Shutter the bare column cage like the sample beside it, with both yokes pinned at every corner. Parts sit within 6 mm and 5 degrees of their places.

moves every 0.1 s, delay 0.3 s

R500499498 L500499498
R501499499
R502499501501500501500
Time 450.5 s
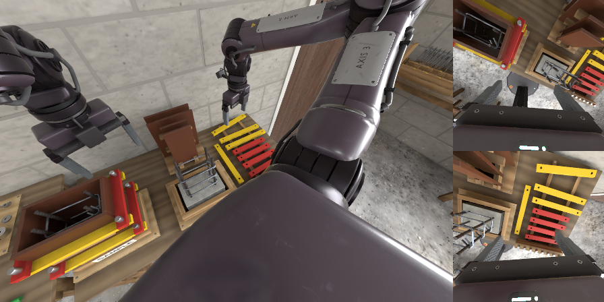C554 R513607379500600500564500577110e570513335 L436574303500600500564500577110e445482222

R504500504501501502500
R507501508501501503500
R509502512501501505500
R510504514502501506500e515518500
R511507515502501507500e516523501
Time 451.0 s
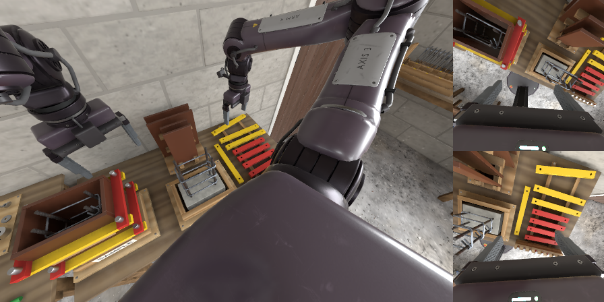C554 R514607380499600500564501577110e571514335 L436574303500600500564500577110e445482222

R511511516502500507500e515525501
R509515516502499507500e513528502
R506519514502499507500e510531503 L500500498
R501523512502497507500e509534503
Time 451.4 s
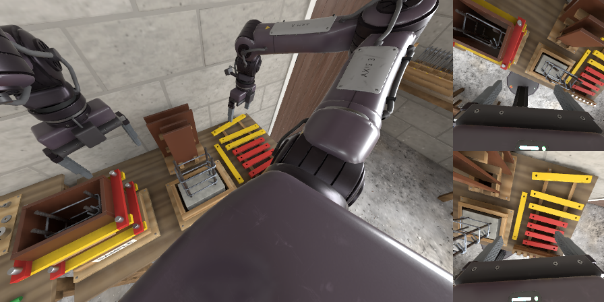C554 R518610387490599502565505576110e577521335 L436574303500600500564500577110e445482222

R495525510502495507500e503537506
R489527509502494507500e498538508
R483528507502493506500e491538511
R476527505502491504500
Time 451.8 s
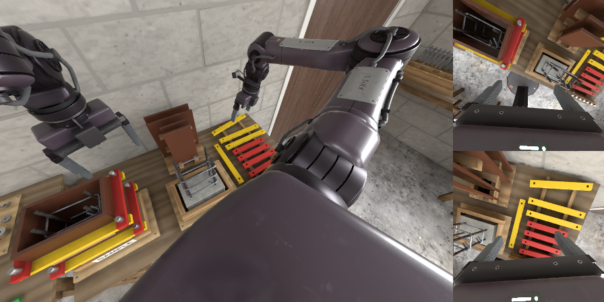C554 R520618394479598504562510578110e583534335 L436575303500600500564500577110e445482222

R471524503503489503500
R467520502504488503500e479526513
R466516502505488502500e478519511
R465511503505488501500e475516511
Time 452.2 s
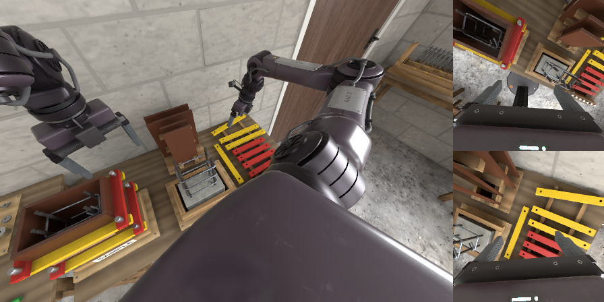C554 R513631398470595503552514584110e580549339 L436574303500600500564500577110e445482222

R467509502505489500500e474514511
R469504503505490500500e476509509
R474502502505491500500e479506508
R479500502505492499500e480506507
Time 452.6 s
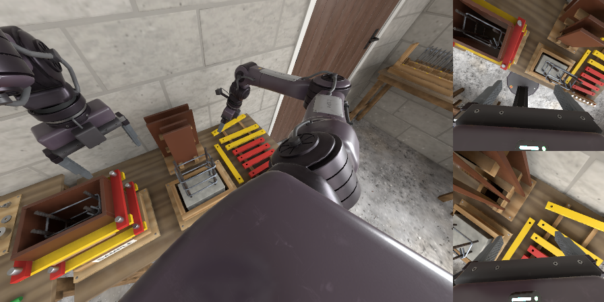C554 R498639400466594503535510593110e571559344 L436575303500600500564500577110e445482222

R484499501504494499500e484504505
R489498500502496500500e488501504
R496498499501498500500
R499498498
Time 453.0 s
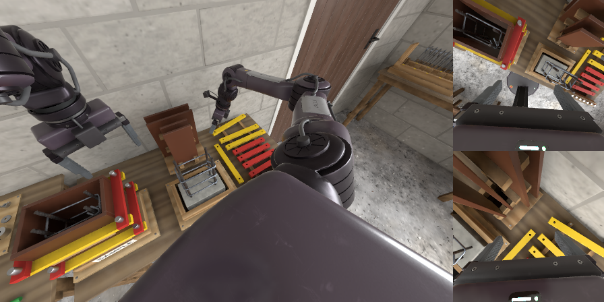C554 R486641402466594505521502598110e562561347 L436574303500600500564500577110e445482222

hold
hold
hold
hold
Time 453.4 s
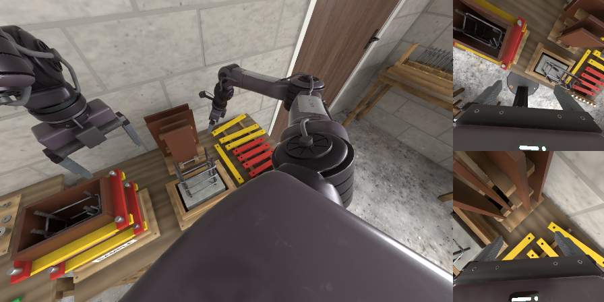C554 R483641402466594506517500599110e560561348 L436574303500600500564500577110e445482222

R501498497
hold
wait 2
R500499498 L494500494500493499500
L486500489500484499500
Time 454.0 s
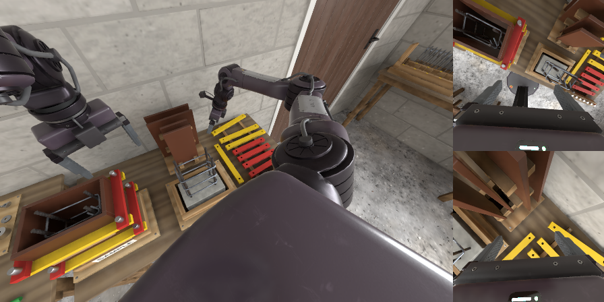C554 R483640402466594506517500599110e560561348 L436574303500600500564500577110e445482222

L479501484499477498500
L475501481499472498500
L474501480499470498500
L474502480499470497500e471509489
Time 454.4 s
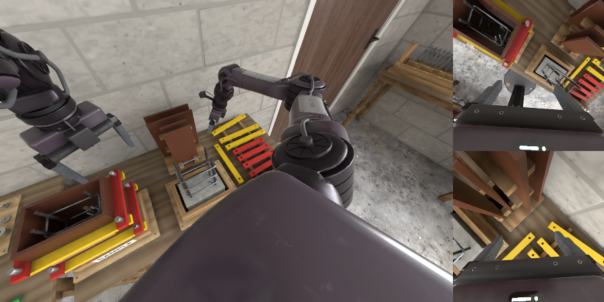C554 R483641402466594506517500599110e560561348 L432575300501600499551500586110e443482220

L474502481500470497500e464514488
L474501481500470497500e465516486
L474501481500470497500e468516485
L474502481501470498500e470518484
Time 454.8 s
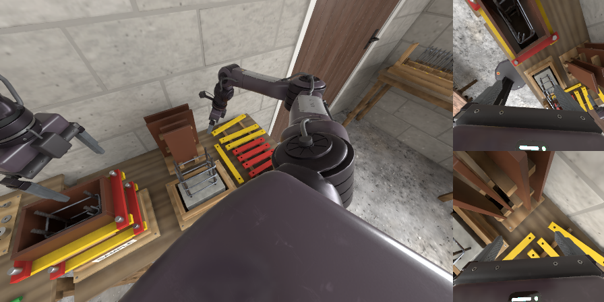C554 R483640402466594506517500599110e560561348 L420576292506600500507500600110e432484215

L474502481501470498500e475516482
L474502481501470498500e481513482
L473501481501470498500e481515481
L473502481502470498500e479519480
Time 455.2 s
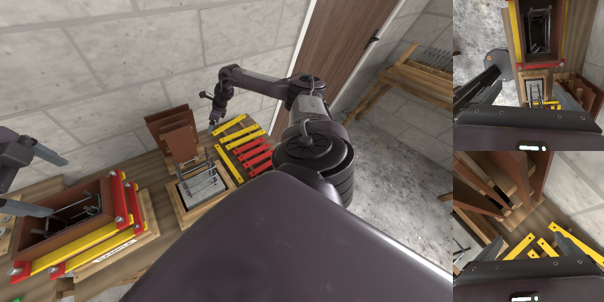C554 R484640402466594506517500599110e561561348 L409577285509599504461500592110e418491206

L473502482502470498500
L473502481502470498500
L473501482503470499500
L473502482503470500500
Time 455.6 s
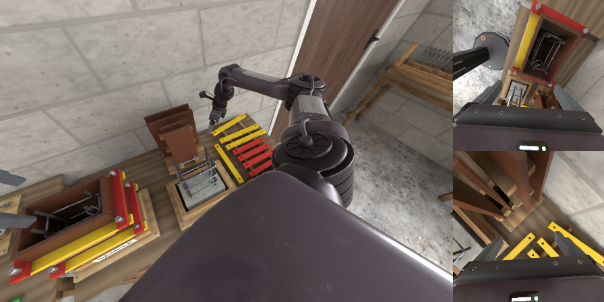C554 R484640402466594506517500599110e561561348 L397578277509599511424500565110e409498195

L473502481502470500500
L472502481502470499500
L472502481503470500500
L472502481503471501500
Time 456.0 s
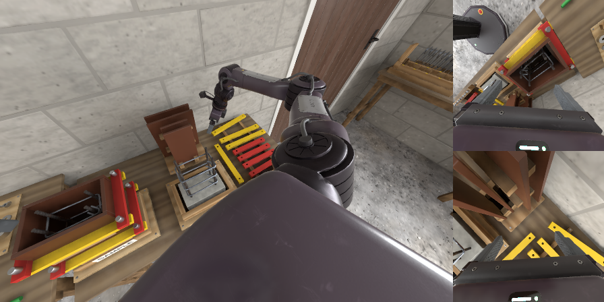C554 R484640402466594506517500599110e561561348 L385579270504598518403500524110e404504185

L473502482503472501500e499506488
L475502483503473501500
L482501486502479501500
L488501490501487501500
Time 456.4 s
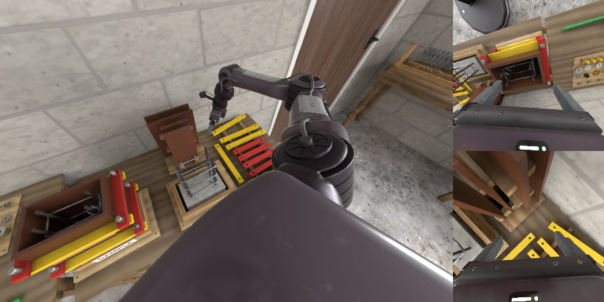C554 R484641402466594506517500599110e561561348 L372580262495597522402500478110e402509177

L493500494500492501500
L496500496500495500500
hold
hold
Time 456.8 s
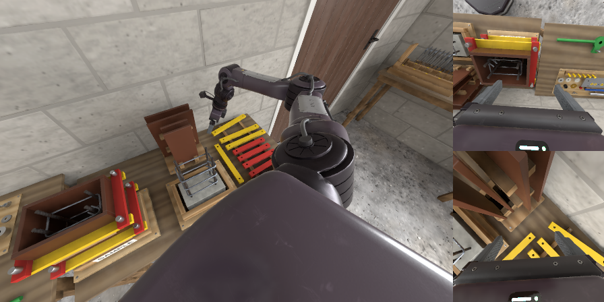C554 R484640402466594506517500599110e561561348 L364581257488597522412500452110e402511173

hold
hold
hold
L501499497
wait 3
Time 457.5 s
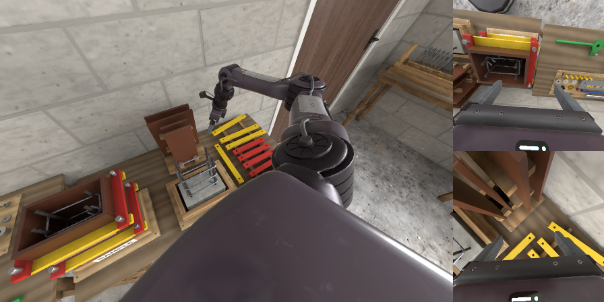C554 R484641402466594506517500599110e561561348 L364581257487597522414500450110e402512173

B501500499
B505497493
B514491481
B524484468
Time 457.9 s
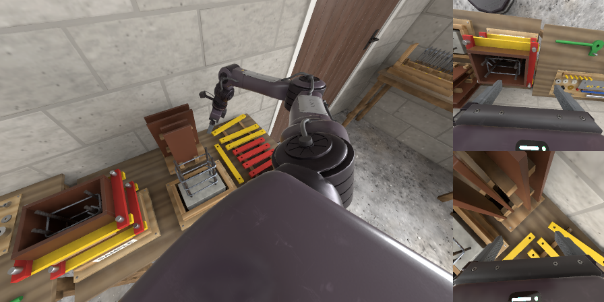C554 R484640402466594506517500599110e561561348 L364581257487597522414500450110e402512172

B533479457
B538475450
B542472445
B542471444
